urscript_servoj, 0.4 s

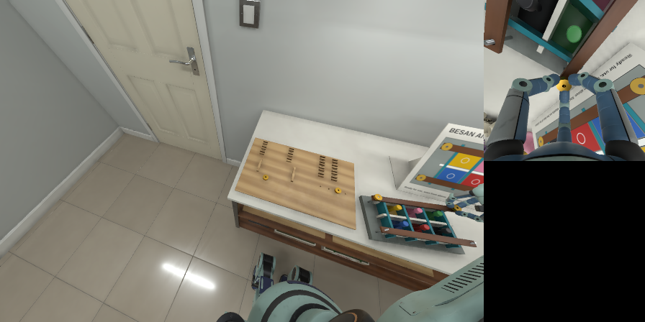R joints 43 51 56 7 65 -59, 462 -452 885, 1 -1 -100, 97 23 0, 18, tips 0 -17 145, 14 8 145, -15 9 145. Torso joints 239. Base. Head 19 58. Camera 39 234 1473, 51 18 -84, 33 -94 0
servoj([0.7543, 0.8986, 0.9826, 0.1196, 1.1325, -1.0267])
rq_move(224)
set_thumb([0.000, -0.017, 0.145])
set_index([0.014, 0.008, 0.145])
set_middle([-0.015, 0.009, 0.145])
set_torso([0.239])
set_base([0.000, 0.000, 0.0000])
set_head([0.3373, 1.0042])

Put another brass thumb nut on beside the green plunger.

servoj([0.7566, 0.9036, 0.9754, 0.1234, 1.1369, -0.1301])
rq_move(250)
set_thumb([0.000, 0.003, 0.135])
set_index([-0.013, -0.003, 0.128])
set_middle([0.011, -0.007, 0.125])
set_base([0.000, 0.000, -0.0002])
